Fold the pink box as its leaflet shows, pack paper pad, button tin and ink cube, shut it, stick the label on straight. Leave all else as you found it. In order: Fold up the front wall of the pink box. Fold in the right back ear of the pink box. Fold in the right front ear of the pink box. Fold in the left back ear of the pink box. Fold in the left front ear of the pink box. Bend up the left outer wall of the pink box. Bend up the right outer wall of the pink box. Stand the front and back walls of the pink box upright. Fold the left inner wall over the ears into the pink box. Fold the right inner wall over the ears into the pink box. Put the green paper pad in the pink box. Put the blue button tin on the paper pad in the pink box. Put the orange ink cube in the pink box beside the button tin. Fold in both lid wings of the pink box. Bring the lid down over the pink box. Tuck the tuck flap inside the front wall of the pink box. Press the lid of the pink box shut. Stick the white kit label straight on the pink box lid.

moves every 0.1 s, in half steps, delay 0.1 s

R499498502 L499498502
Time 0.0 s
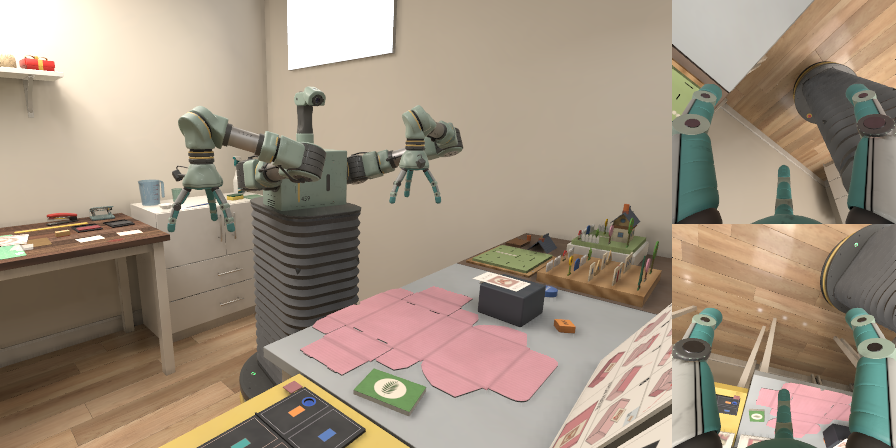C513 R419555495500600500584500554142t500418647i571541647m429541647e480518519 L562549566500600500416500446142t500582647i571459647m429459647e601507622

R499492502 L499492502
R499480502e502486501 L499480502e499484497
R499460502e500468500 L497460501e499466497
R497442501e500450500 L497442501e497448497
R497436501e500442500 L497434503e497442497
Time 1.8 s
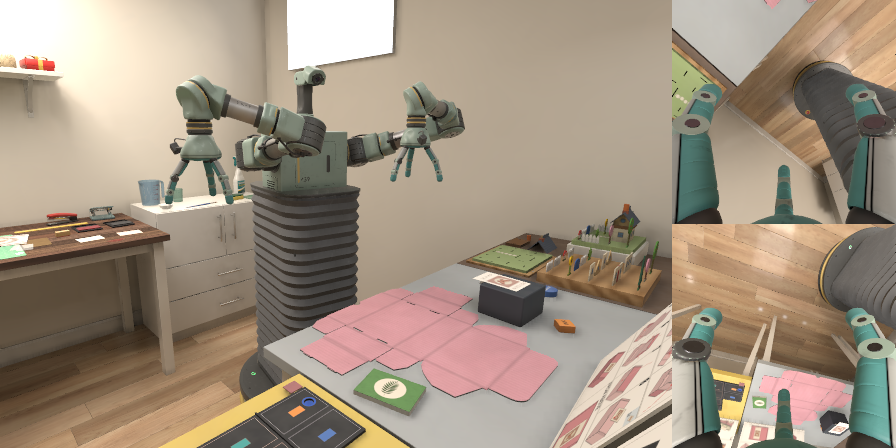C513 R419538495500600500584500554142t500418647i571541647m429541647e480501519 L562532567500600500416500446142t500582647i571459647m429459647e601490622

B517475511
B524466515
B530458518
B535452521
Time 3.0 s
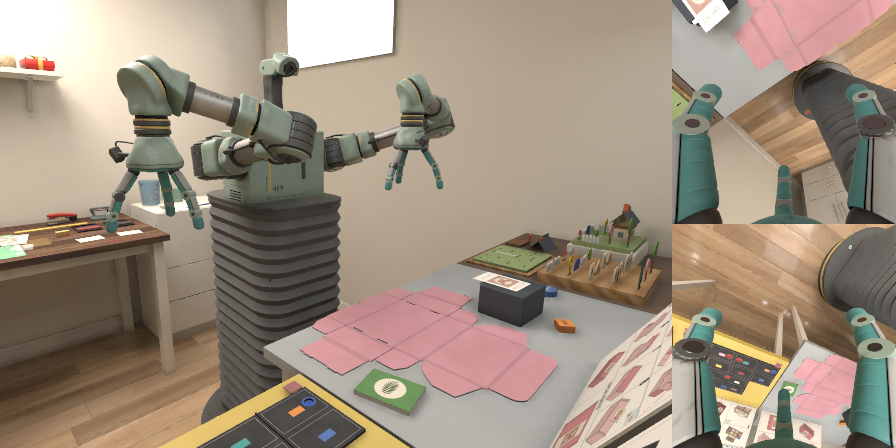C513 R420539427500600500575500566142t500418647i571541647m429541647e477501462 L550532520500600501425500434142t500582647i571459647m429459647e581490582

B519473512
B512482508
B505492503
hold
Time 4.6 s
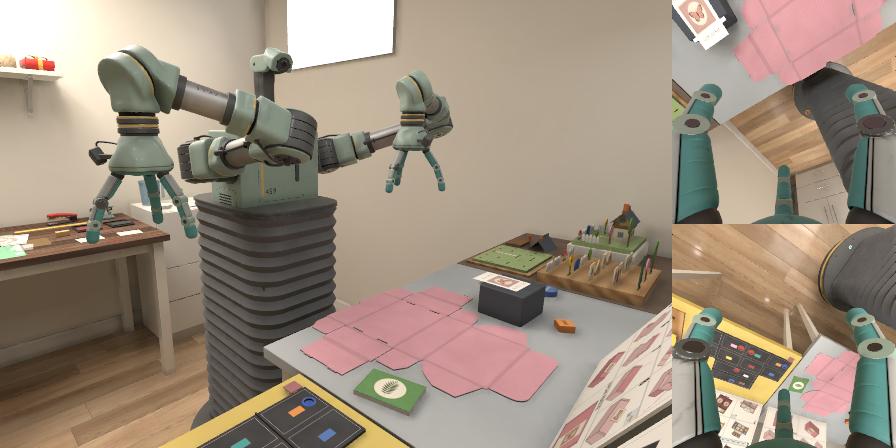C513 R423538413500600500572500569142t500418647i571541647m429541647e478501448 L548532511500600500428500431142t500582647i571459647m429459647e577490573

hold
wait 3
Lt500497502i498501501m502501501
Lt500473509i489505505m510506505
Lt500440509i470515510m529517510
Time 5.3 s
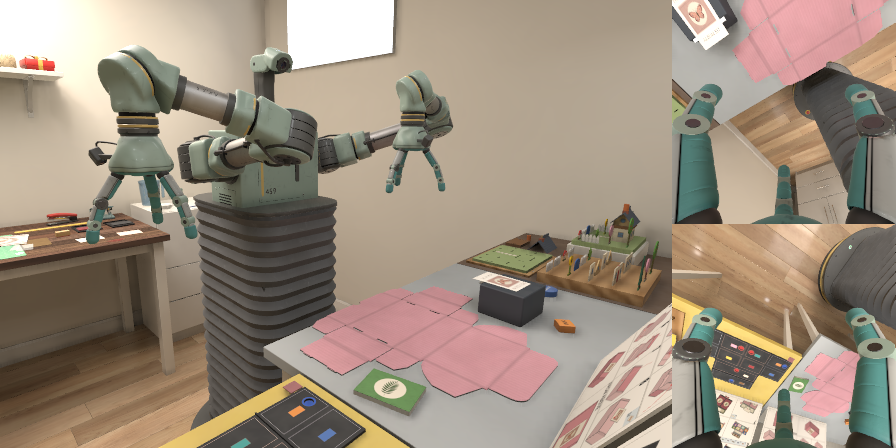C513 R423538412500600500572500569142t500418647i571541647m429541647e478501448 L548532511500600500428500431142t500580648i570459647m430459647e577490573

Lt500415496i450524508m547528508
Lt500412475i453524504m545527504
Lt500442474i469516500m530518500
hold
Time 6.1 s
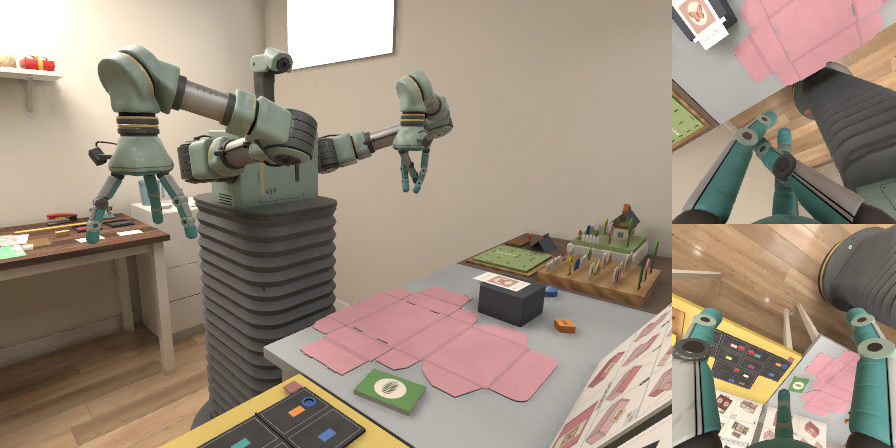C513 R423538412500600500572500569142t500418647i571541647m429541647e478501448 L548532511500600500428500431023t500469632i511490653m488494652e577490573

Lt500526511i506500460m495496463
Lt500517507i508496472m493495475
Lt500512507i499497484m498496486
Lt500507503i503497497m497498494
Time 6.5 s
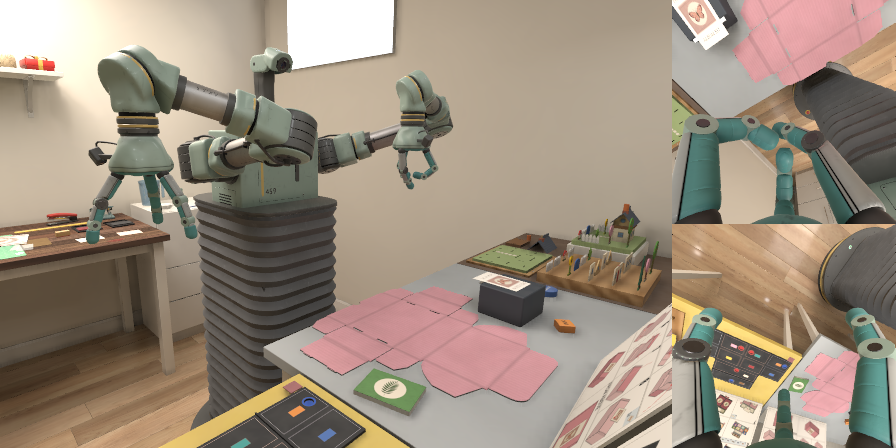C513 R423538412500600500572500569142t500418647i571541647m429541647e478501448 L548532511500600500428500431009t500494645i515492611m486492613e577490573

Li502499498
Lt500509502m499499497
Lt500512503
Lt500512503
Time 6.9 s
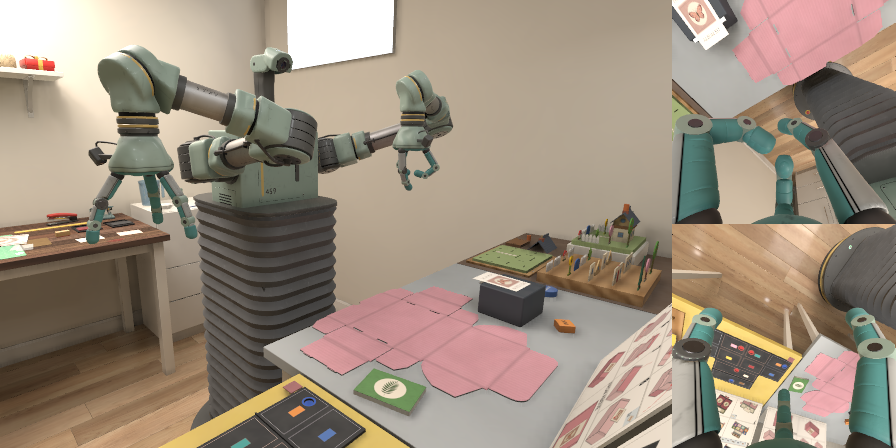C513 R423538412500600500572500569142t500418647i571541647m429541647e478501448 L548532511500600500428500431010t500502647i516491608m484491609e577490573

Lt500512502
Lt500519505
Lt500531507
Lt500531505
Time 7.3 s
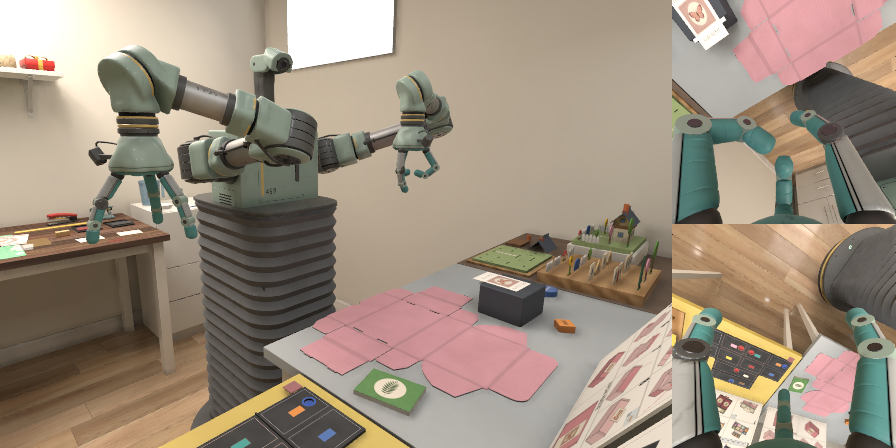C513 R423538412500600500572500569142t500418647i571541647m429541647e478501448 L548532511500600500428500431023t500522652i517491608m484491608e577490573

Lt500526501
Lt500520498
Lt500519497
Lt500518496
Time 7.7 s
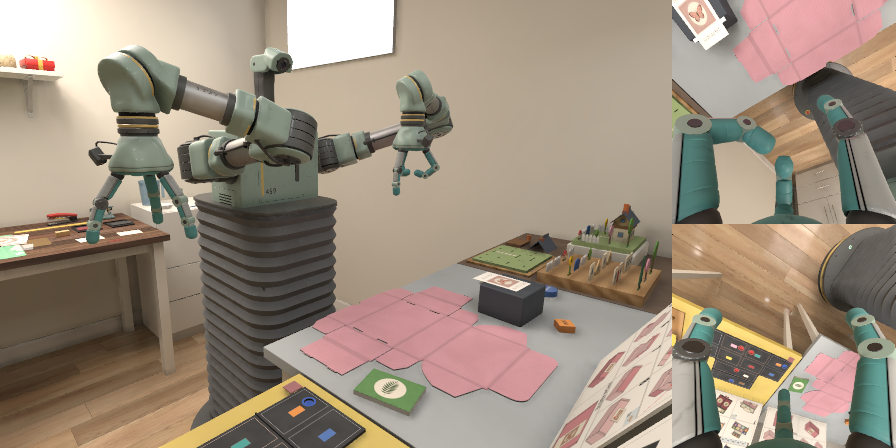C513 R423538412500600500572500569142t500418647i571541647m429541647e478501448 L548532511500600500428500431046t500555655i517491608m484491608e577490573

Lt500518495
Lt500517494
Lt500512495
hold
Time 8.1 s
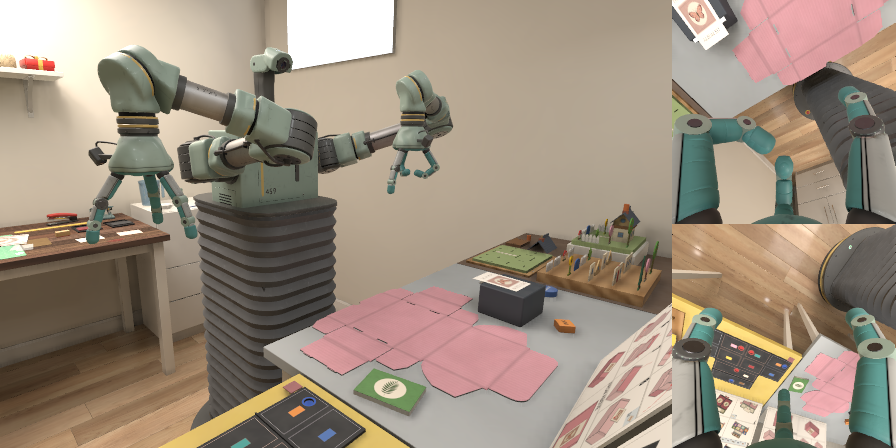C513 R423538412500600500572500569142t500418647i571541647m429541647e478501448 L548532511500600500428500431061t500578649i517491608m484491608e577490573

hold
hold
L497496503
hold
hold
L497496503
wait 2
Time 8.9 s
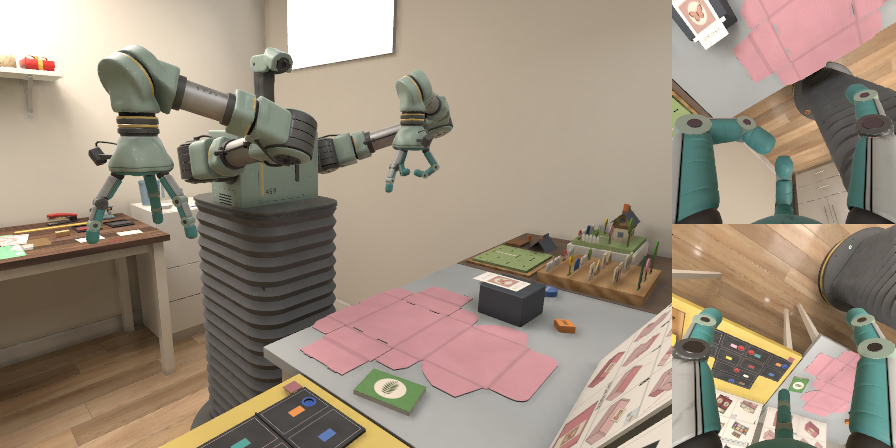C513 R423538412500600500572500569142t500418647i571541647m429541647e478501448 L548532511500600500428500431064t500582646i517491608m484491608e576490573

Rt500503501i499499501m501499501
Rt500527509i493497504m506496504
Rt500560509i473487509m526485509
Rt500586496i453477509m545474509 L497498501
Rt500588474i453477505m546473505
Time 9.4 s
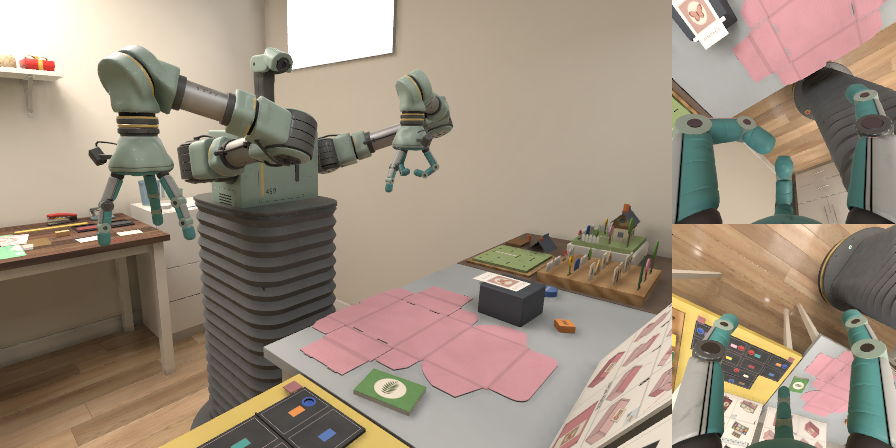C513 R423538412500600500572500569118t500445656i563537651m436536651e478501448 L548532511500600500428500431064t500582646i517491608m484491608e576490573

Rt500558474i468484501m530482501
Rt500527483
Rt500505496i494497499m506496499
Rt500496503i494496494m508495494
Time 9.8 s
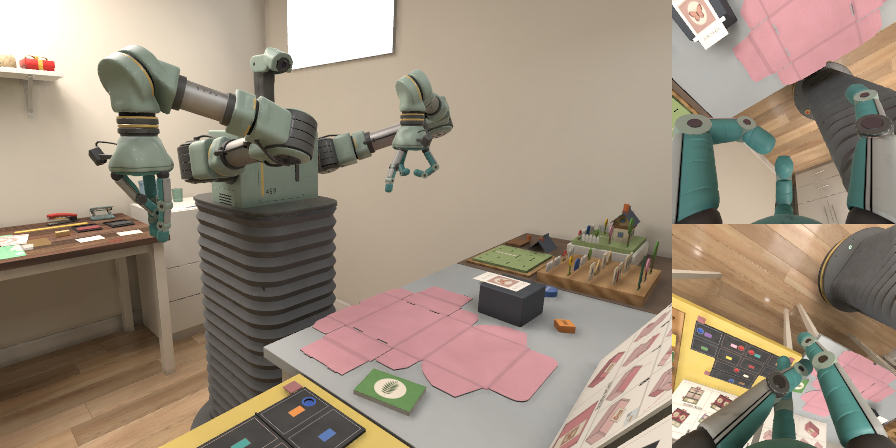C513 R423538412500600500572500569037t500531632i519515657m479511656e478501448 L548532511500600500428500431064t500582646i517491608m484491608e576490573

Rt500482511i494494479m508496480
Rt500476512i498495462m505498462
Rt500474512i506499460m496503460
Rt500481508i504502474m493505472
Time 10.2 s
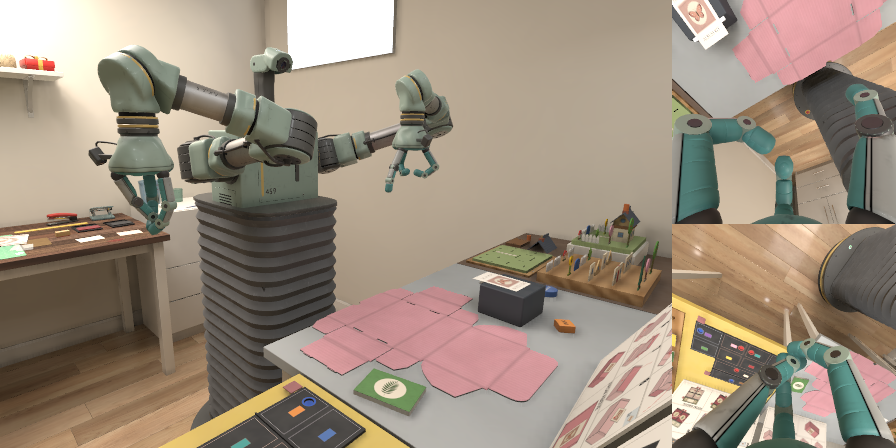C513 R423538412500600500572500569012t500520638i510506637m491504637e478501448 L548532511500600500428500431064t500582646i517491608m484491608e576490573

Rt500486506i501503484m501503484
Rt500495501i502502495m497503497
Rm498501498
Rt500497500
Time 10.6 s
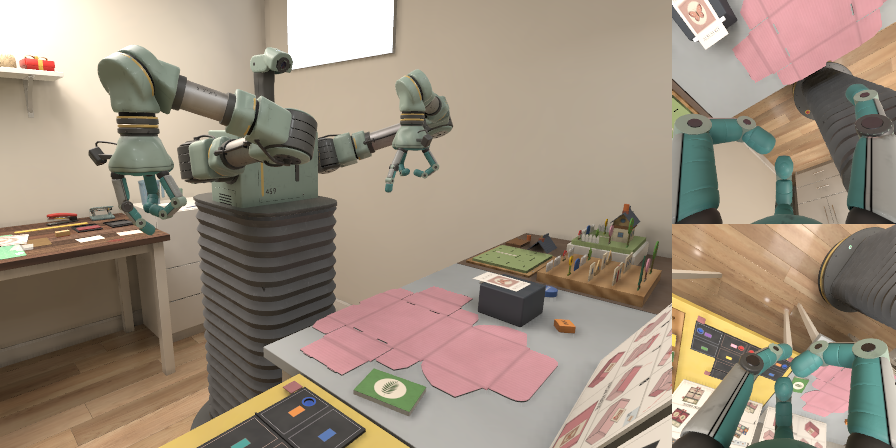C513 R423538412500600500572500569008t500502646i515509609m485508610e478501448 L548532511500600500428500431064t500582646i517491608m484491608e576490573

Rt500488503
Rt500488503
Rt500488502
Rt500482505
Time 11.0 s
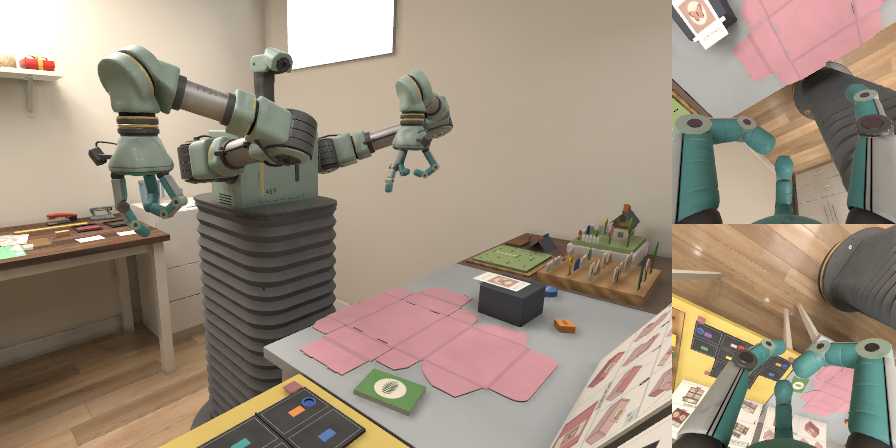C513 R423538412500600500572500569016t500490649i516509609m483509608e478501448 L548532511500600500428500431064t500582646i517491608m484491608e576490573

Rt500468507
Rt500468506
Rt500472502
Rt500478498
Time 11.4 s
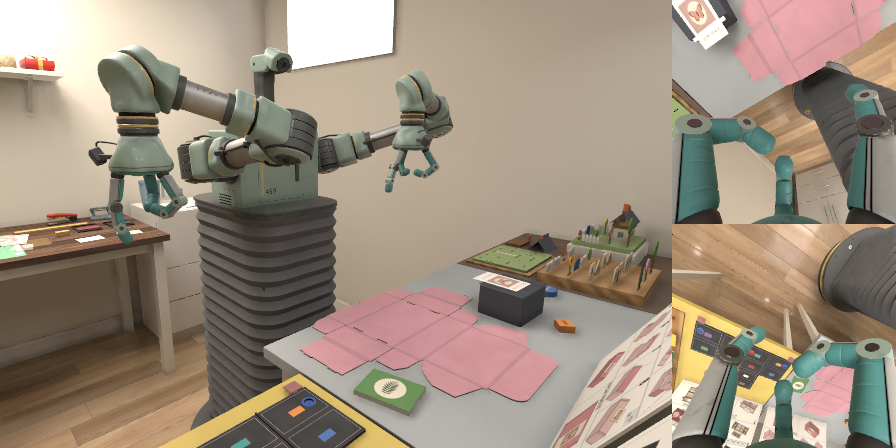C513 R423538412500600500572500569035t500461656i516509609m483509608e478501448 L548532511500600500428500431064t500582646i517491608m484491608e576490573

Rt500482497
Rt500484496
Rt500483495
Rt500484494
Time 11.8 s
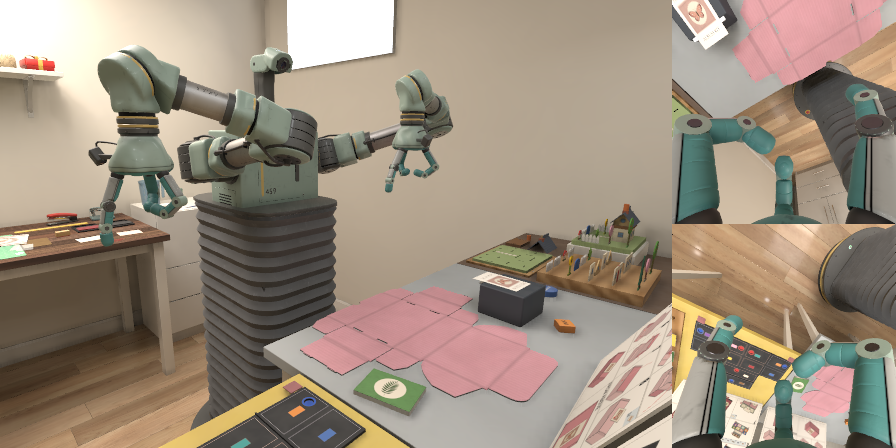C513 R423538412500600500572500569052t500436653i516509609m483509608e478501448 L548532511500600500428500431064t500582646i517491608m484491608e576490573

Rt500488495
Rt500493497
hold
hold
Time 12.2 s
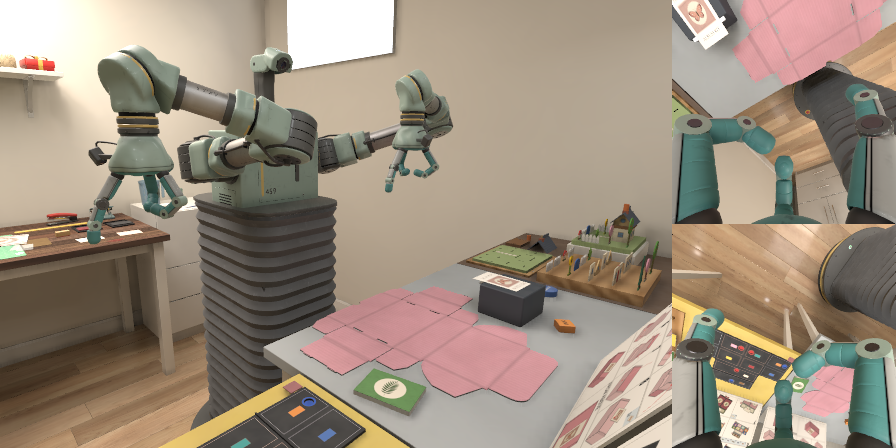C513 R423538412500600500572500569063t500418647i516509609m483509608e478501448 L548532511500600500428500431064t500582646i517491608m484491608e576490573

R497496503
hold
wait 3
R496494499499500502500
R493486491496500505500
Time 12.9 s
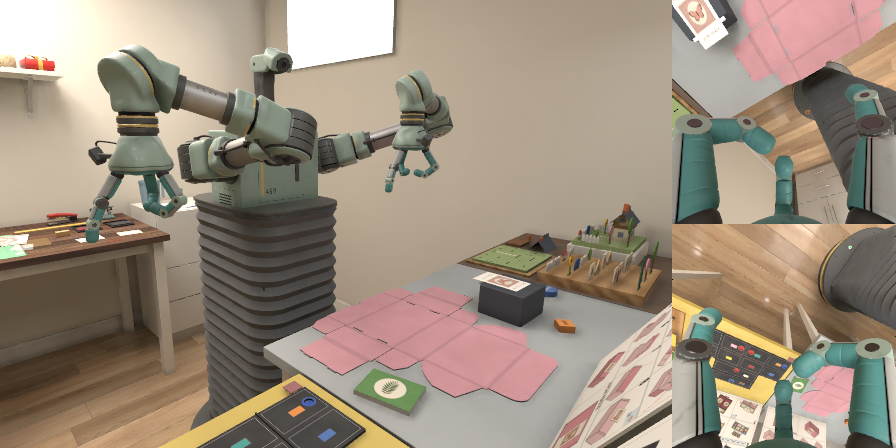C513 R422538413500600500572500569064t500418647i516509609m483509608e478501448 L548532511500600500428500431064t500582646i517491608m484491608e576490573

R487470476492500512500
R480450459486502521500
R477430443483502532500
R475410432477502541500
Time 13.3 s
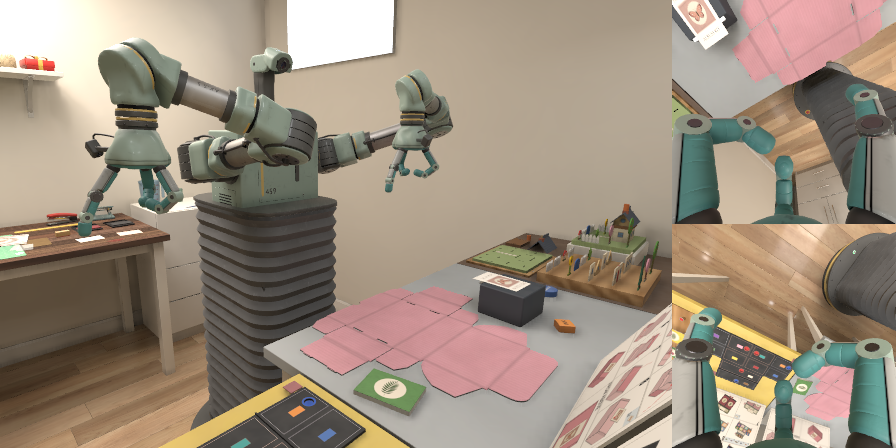C513 R421534410495600497572506569064t500418647i516509609m483509608e477501448 L548532511500600500428500431064t500582646i517491608m484491608e576490573

R480390423475502548500
R490376420470500555500
R502366420468500561500
R518362424468500567500
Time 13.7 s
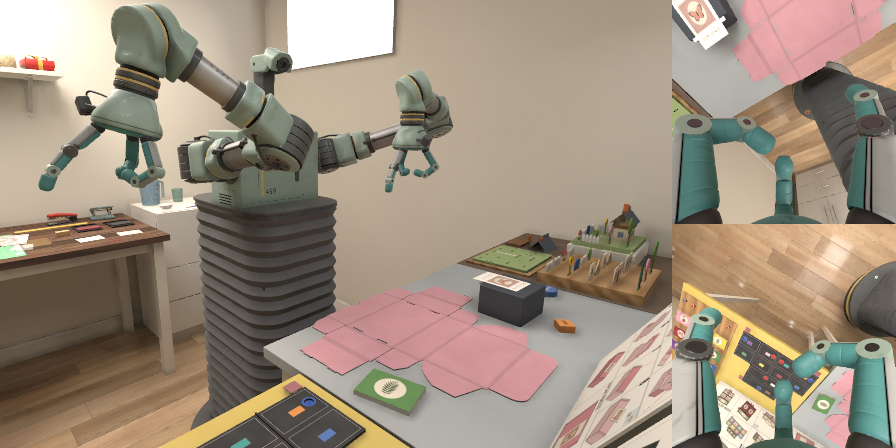C513 R417519398471595485568531566064t500418647i516509609m483509608e475504445 L548532511500600500428500431064t500582646i517491608m484491608e576490573

R536366428469500570500
R550376435471500570500
R563392441472498569500e484536480
R568410450475498565500e483538481
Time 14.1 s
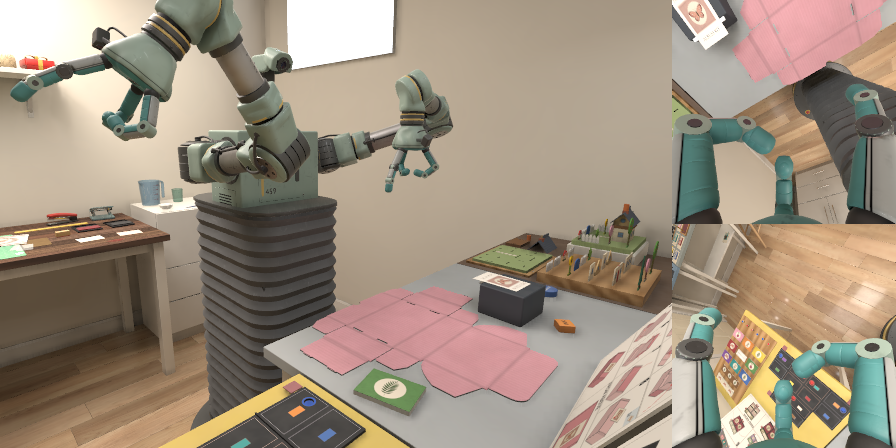C513 R420498385440575472551563558064t500418647i516509609m483509608e473508442 L548532511500600500428500431064t500582646i517491608m484491608e576490573

R569432458480498559500e484536484
R565450465482498551500e484532484
R556464473487498542500
R543476479491498533500
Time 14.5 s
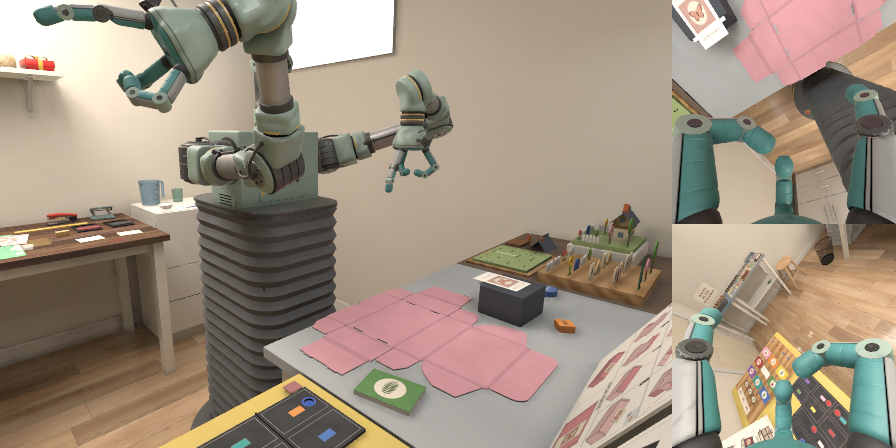C513 R430485378419547464526583550064t500418647i516509609m483509608e471513439 L548532511500600500428500431064t500582646i517491608m484491608e576490573

R528486486494498523500
hold
hold
hold
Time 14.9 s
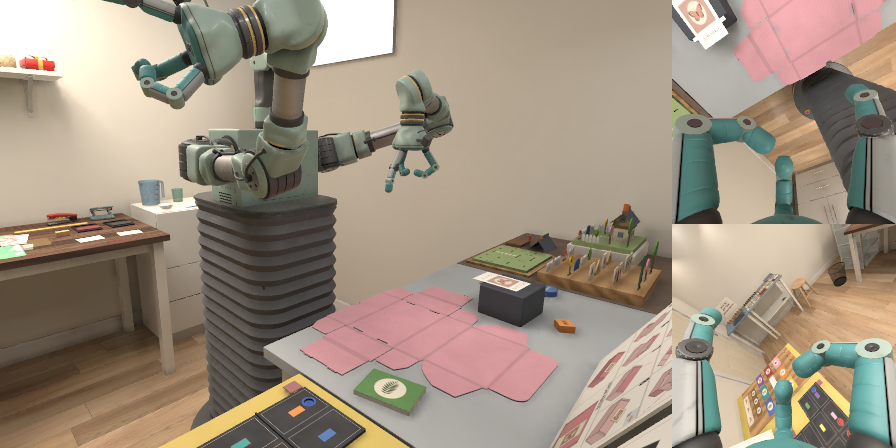C513 R436481374414533462512587547064t500418647i516509609m483509608e470516438 L548532511500600500428500431064t500582646i517491608m484491608e577489573

hold
R497498503
hold
R497498503
R492496506499504502500
R484494509496510505500
R473492518494518513500
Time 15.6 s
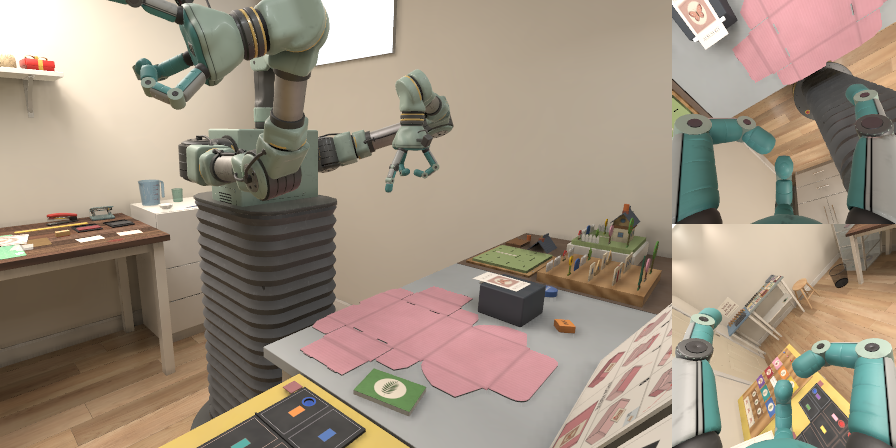C513 R436481374413532462511588547064t500418647i516509609m483509608e470516438 L548532511500600500428500431064t500582646i517491608m484491608e577489573

R462490525491526520500
R451484536486534527500e470534477
R446480547484544535500
R445474559479550543500
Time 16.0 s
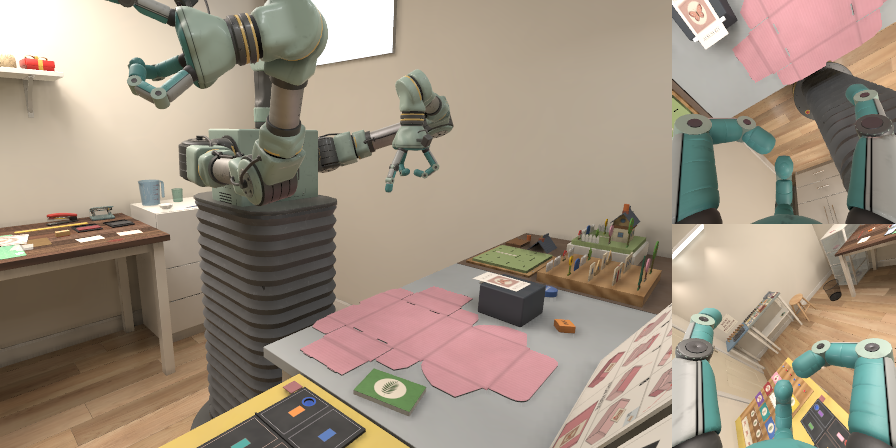C513 R431480378407522471509590542064t500418647i516509609m483509608e467519437 L548532511500600500428500431064t500582646i517491608m484491608e577489573

R454470571474558550500
R467466584469562559500e442562471
R486466595464566566500e434564471
R509472603462566574500e430568471
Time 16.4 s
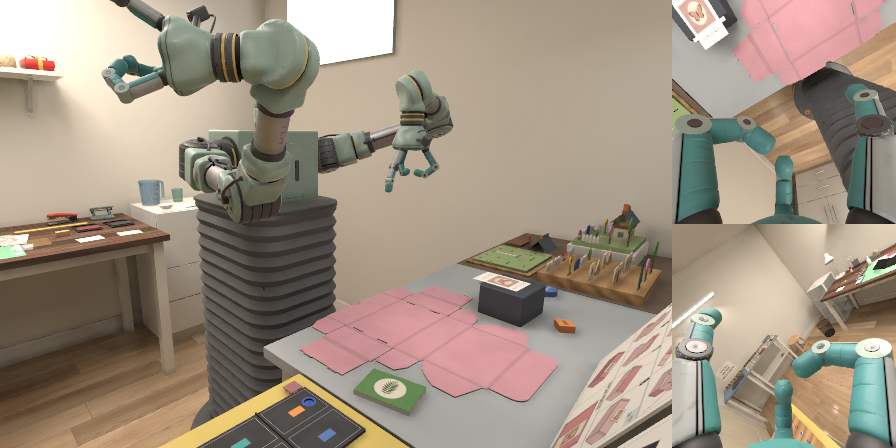C513 R424474390400491503492596527064t500418647i516509609m483509608e457531431 L548532511500600500428500431064t500582646i517491608m484491608e576490573

R535480607457566580500e422570475
R562494608454566590500
R588514607451564597500
R609540599449562603500
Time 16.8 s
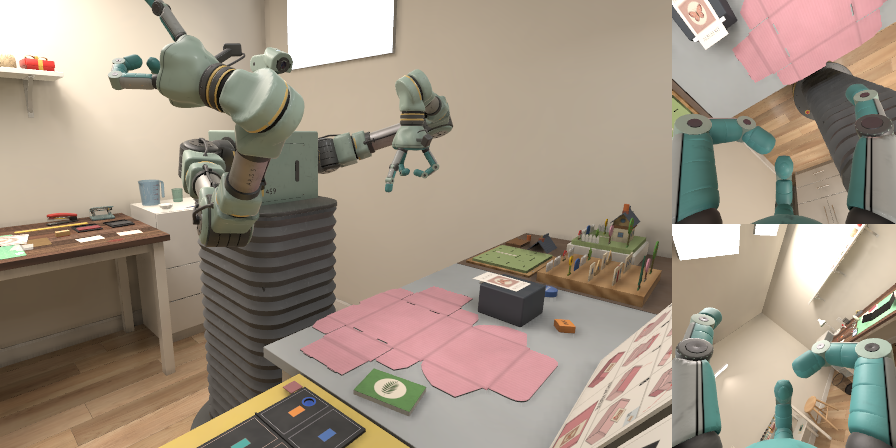C513 R430470408420456541458590514064t500418647i516509609m483509608e444543428 L548532511500600500428500431064t500582646i517491608m484491608e576490573

R627570591448556607500
R635600581449552609500
R634632572449546611500
R623660560451540612500
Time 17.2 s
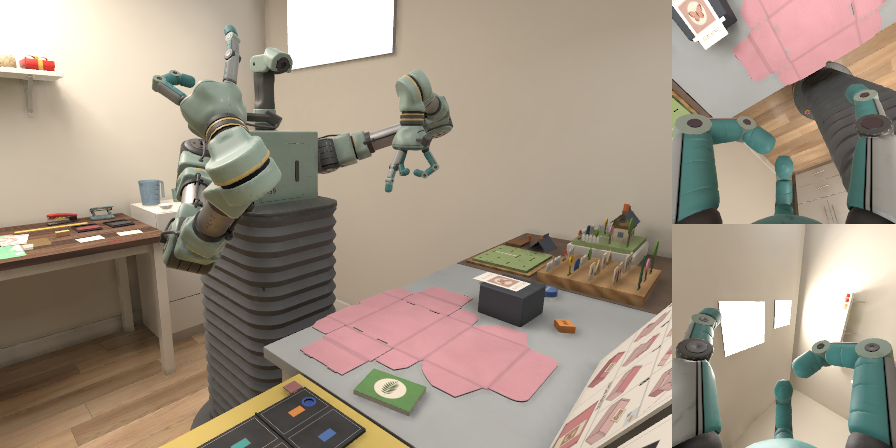C513 R448478421462439570423562512064t500418647i516509609m483509608e433551427 L548532511500600500428500431064t500582646i517491608m484491608e576490573

R608684548453534611500
R586700538454530607500e404532507
R563708531458524604500e410524509
R538710524461520599500e418520510
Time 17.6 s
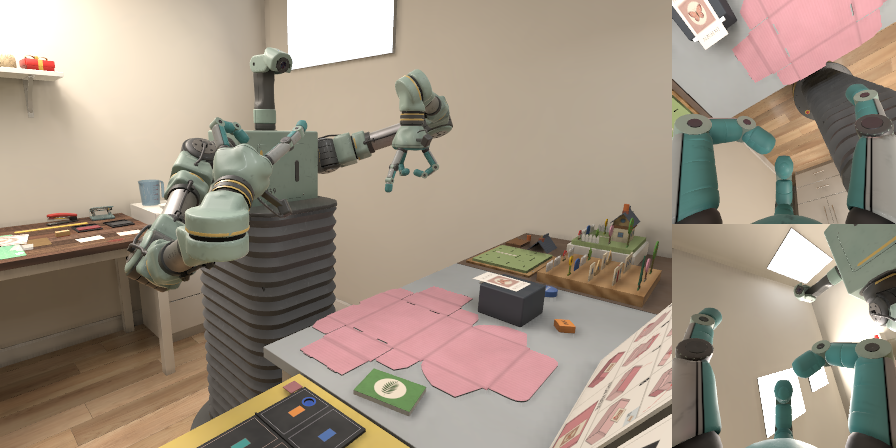C513 R468505429512452587403512520064t500418647i516509609m483509608e416558427 L548532511500600500428500431064t500582646i517491608m484491608e576490573

R516702520464516591500e424514512
R497688516467512582500e433510511
R483668513473510573500e442506507
R475644510476506564500e451502508
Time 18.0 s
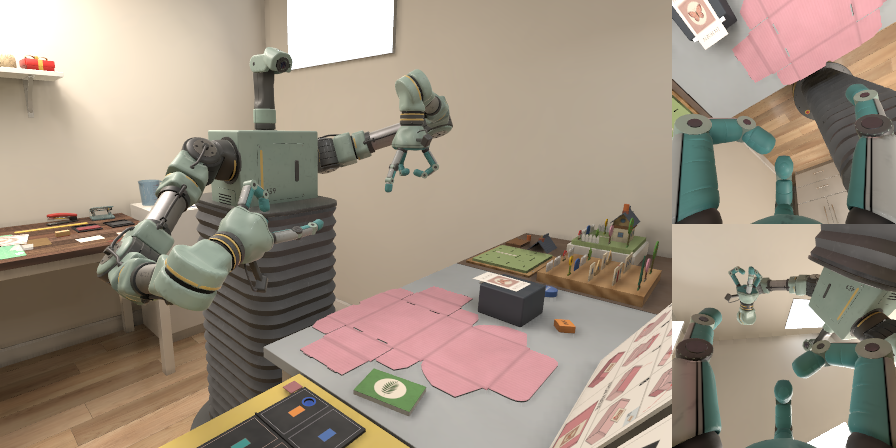C513 R473538432538482591410468531064t500418647i516509609m483509608e403561429 L548532511500600500428500431064t500582646i517491608m484491608e577490573

R472618507480504552500
R474588508484502539500
R479560505488502528500
R487534506
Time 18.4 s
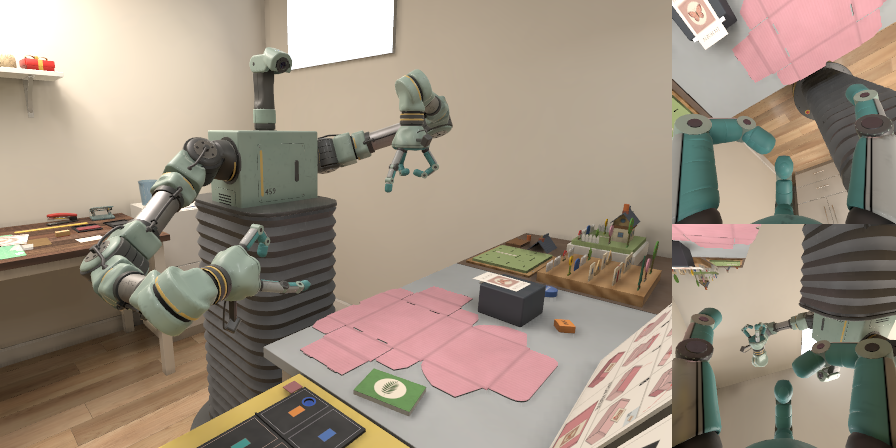C513 R470560433543504590425446538064t500418647i516509609m483509608e395561431 L548532511500600500428500431064t500582646i517491608m484491608e576490573

hold
hold
hold
hold
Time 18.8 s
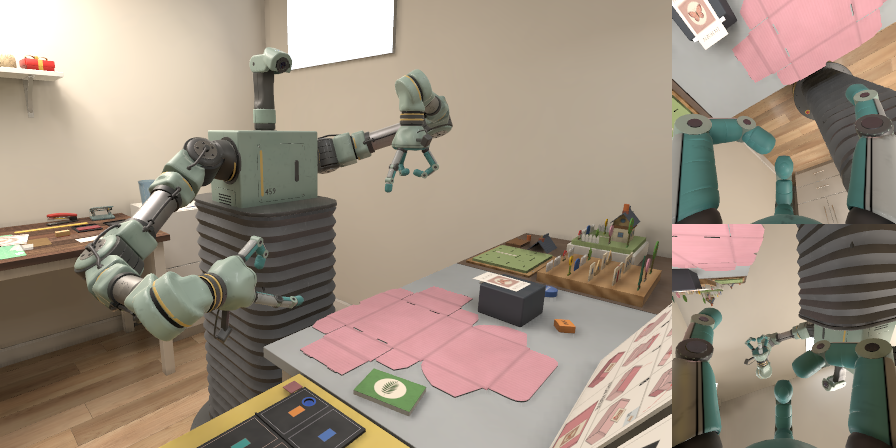C513 R468564433543510590429442540064t500418647i516509609m483509608e393561431 L548532511500600500428500431064t500582646i517491608m484491608e576490573

hold
hold
hold
R501494504
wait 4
R501498504
R506498508497498501500
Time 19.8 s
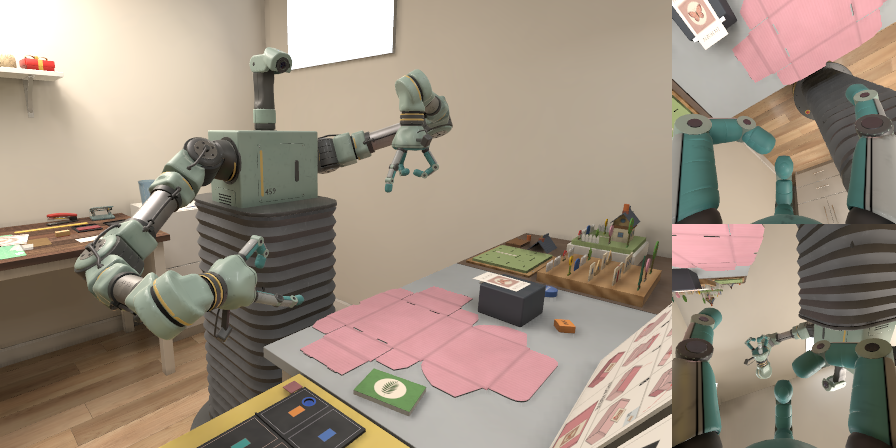C513 R468564434543510590429443540064t500418647i516509609m483509608e393561431 L548532511500600500428500431064t500582646i517491608m484491608e576490573

R516500514495494502500
R528502522488488504500
R540506531482484504500
R550506539475480506500e554476479
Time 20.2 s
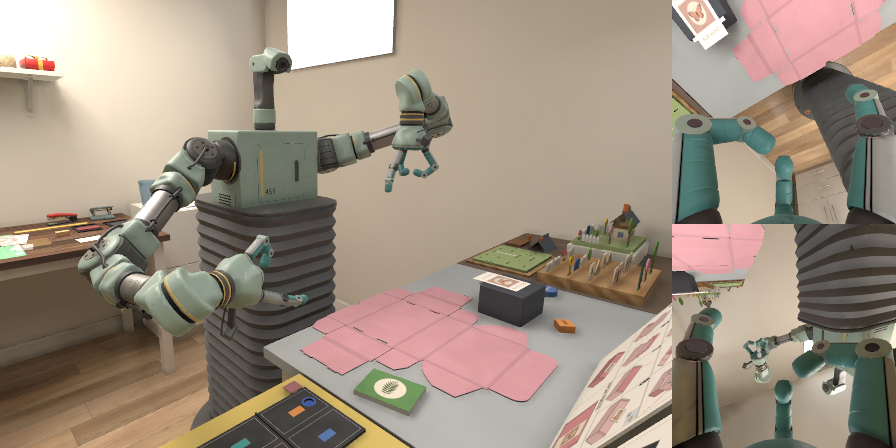C513 R471565435539513591428443539064t500418647i516509609m483509608e395561431 L548532511500600500428500431064t500582646i517491608m484491608e576490573

R558508546468474506500e564464475
R563510551462470506500e571454472
R564512554455466508500e580444471
R562514553451464508500e584436472
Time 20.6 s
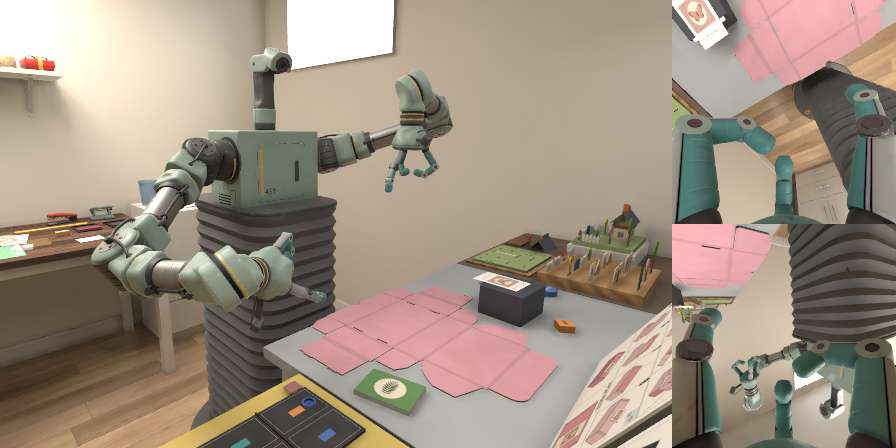C513 R479567442526530592424447538064t500418647i516509609m483509608e404556427 L548532511500600500428500431064t500582646i517491608m484491608e576490573

R558514548444462508500e588426473
R550514539440460509500e589414476
R543514528438460508500e585408481
R535512516436462507500e582400484
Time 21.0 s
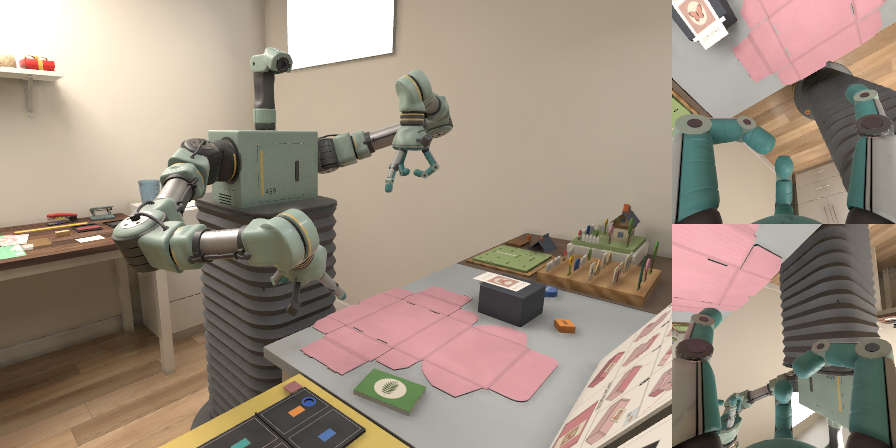C513 R489571449502560580418455536064t500418647i516509609m483509608e420542422 L548532511500600500428500431064t500582646i517491608m484491608e576490573

R527508503436464507500e574398490
R518504491436466507500e563396494
R512500479438468508500e561398500
R506496470442470507500e552402503
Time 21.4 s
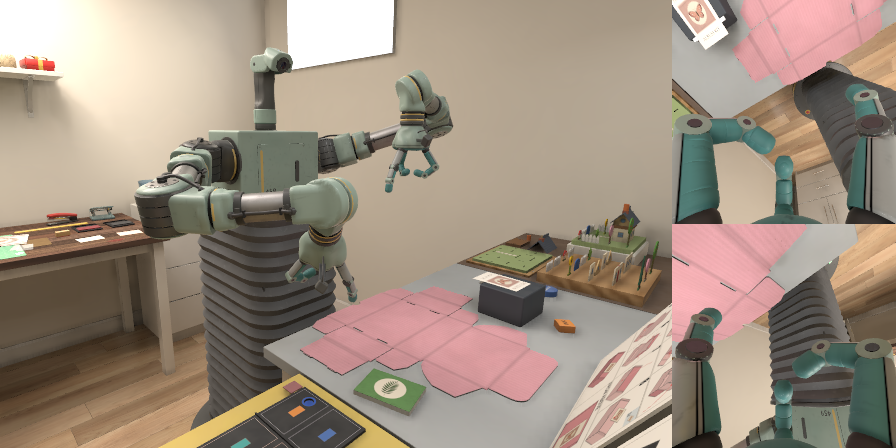C513 R492573448486583554413463534064t500418647i516509609m483509608e430527420 L548532511500600500428500431064t500582646i517491608m484491608e576490573

R501492466447474507500e546410508
R497490465455478508500e533424509
R496488469462482506500e528434510
R495490473471486505500
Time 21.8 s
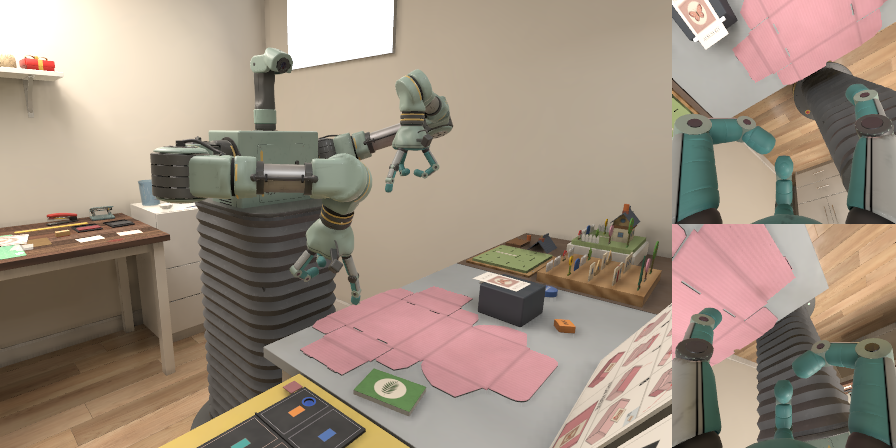C513 R492573442478592531411468531064t500418647i516509609m483509608e434516421 L548532511500600500428500431064t500582646i517491608m484491608e576490573

R496490482480490502500
hold
R497496497496498501500
hold
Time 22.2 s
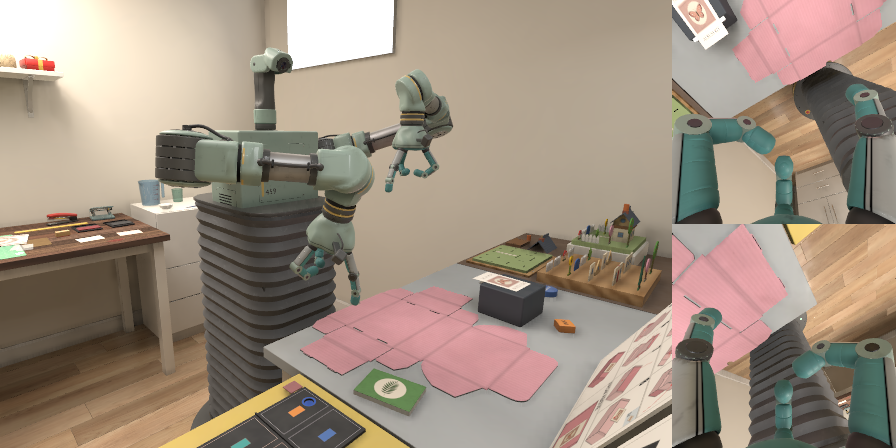C513 R492572439475595520409470530064t500418647i516509609m483509608e436510422 L548532511500600500428500431064t500582646i517491608m484491608e576490573

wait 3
R497498501
hold
hold
R505512491 L514528503503482499500
R514524484 L530558506508464496500
R521536477 L544584507510448495500
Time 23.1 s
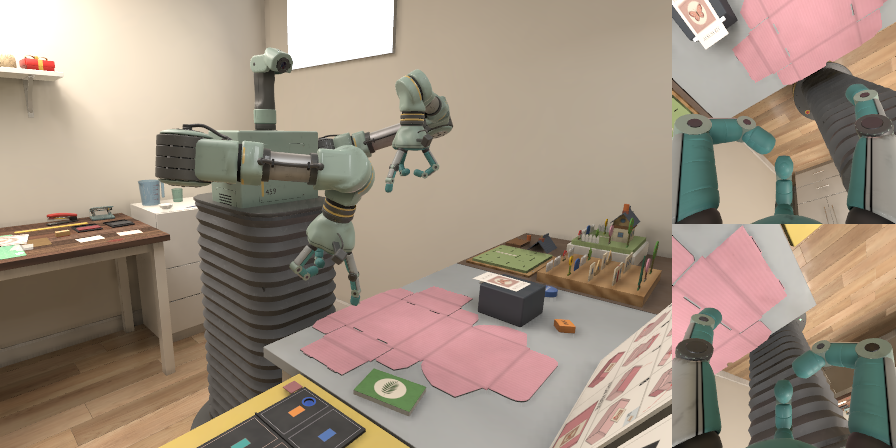C513 R492572438475595520410470530064t500418647i516509609m483509608e436510422 L548533511500600500429500430064t500582646i517491608m484491608e577490573

R523538476 L551594507510442495500
R523540476 L550596503510440495500
R521540476 L548598502510440495500
R521540477 L546596497511440493500
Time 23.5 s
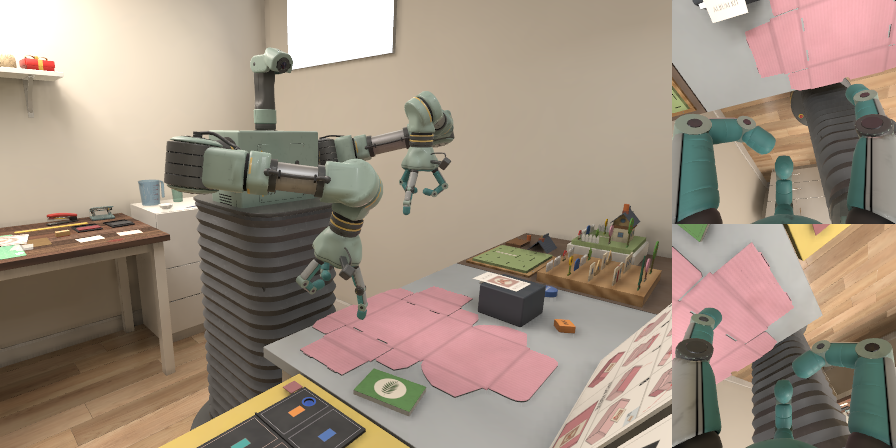C513 R496579434474595520410469530064t500418647i516509609m483509608e441514423 L557548512501600507456507411064t500582646i517491608m484491608e579500573

R519542477498500499500 L544596494511440493500
R518544479 L544596490511440493500
R517544481 L543598485511440493500
R514542484 L542598483510440495500
